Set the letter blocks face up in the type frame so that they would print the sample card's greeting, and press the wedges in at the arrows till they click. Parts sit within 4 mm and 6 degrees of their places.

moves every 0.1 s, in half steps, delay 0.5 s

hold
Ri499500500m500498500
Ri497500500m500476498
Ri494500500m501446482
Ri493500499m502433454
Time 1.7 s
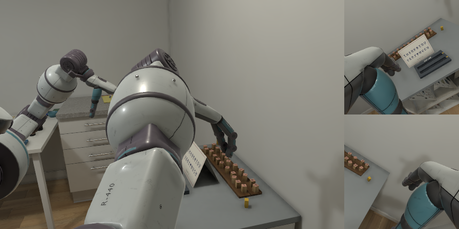C517 R515570403500600500597500522119t521486652i530630654m506630655e481552287 L428574511499600500402499479119t521514652i530370654m506370654e322589547

Rm502451448
Rm502478462
hold
Rm501498492
Ri499499500m500500494
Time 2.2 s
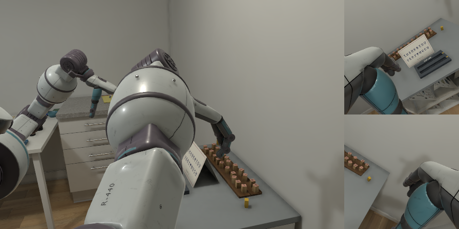C517 R515570403500600500597500522103t521486652i526629653m506590645e481552287 L428574511499600500402499479119t521514652i530370654m506370654e322589547

R500498500t500503501i499496500
R500496500t500507501i500493500m500500498
R500494500t500510501i500493499
Rt500511501i500493499
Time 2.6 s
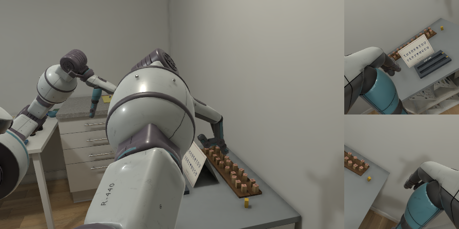C517 R515570403500600500597500522083t521486652i522625654m509554597e481552287 L428574511499600500402499479119t521514652i530370654m506370654e322589547

Rt500510500i500493499
Rt500511500i500492500
Rt500511500i500490500
R500498500t500511500i500489500 L500498500
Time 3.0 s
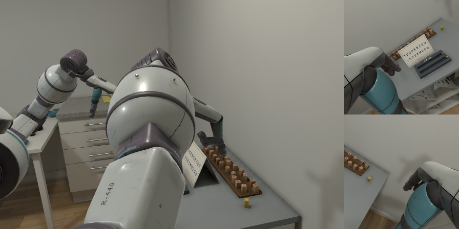C517 R515570403500600500597500522072t522493653i522616655m509555593e481552287 L428574511499600500402499479119t521514652i530370654m506370654e322589547

R500492500t500511500i500489500e506508505 L500490500e501494501
R497480500t500510500i500489500e509512511 L499482499e503486500
R497472500t500510500i501489500e508506512 L499472499e500476500
R499466499t500509500i501489500e505496512 L497466500e500468500
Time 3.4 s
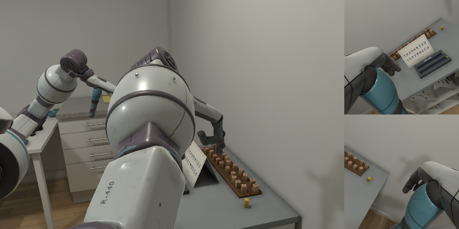C517 R515570403500600500597500522056t522505653i522608655m509554593e481552287 L428575511499600500402499479119t521514652i530370654m506370654e322589547

R500456500t500510500i501489500e505490515 L500456500e504462501
R500448500t500510500i500495500e504484517 L500448500e504456501
R500448500t500510500i501495500e501478514 L500446500501500499500e500452500
R500456500t500500499i500498500e499476510 L500454500e499456499
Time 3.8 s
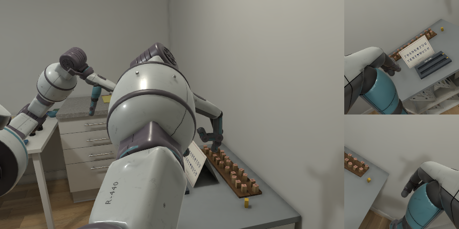C517 R515566403500600501597499522034t522519653i522592655m509554593e482553289 L428571511499600500402499479119t521514652i530370654m506370654e322587547

R500460500499500499500t500506498i501489498m500500498e499476510 L499460499e499462499
R500458500t501516495i503480494m500499496e499474507 L500460500e499460499
R499456501t500500501i500500501m500500501e499470507 L500458500e497456500
R499456501t500499502i499508502e497468506 L500456500e497454500
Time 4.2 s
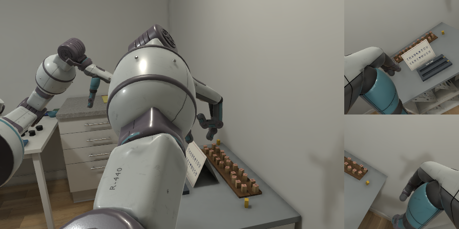C517 R515555403500600501597500522018t522530654i523583655m509554593e483549292 L428560511500600500402500479119t521514652i530370654m506370654e323577547

R500458500t500497502i499506502m500501502e499472507 L500456500e500458500
R500460500t499500501i499504501m500500501e497474506 L500460500e499460499
R500462500t500501500e497472506 L500460500e496460499
R500460500e497470503 L500460500e497460500
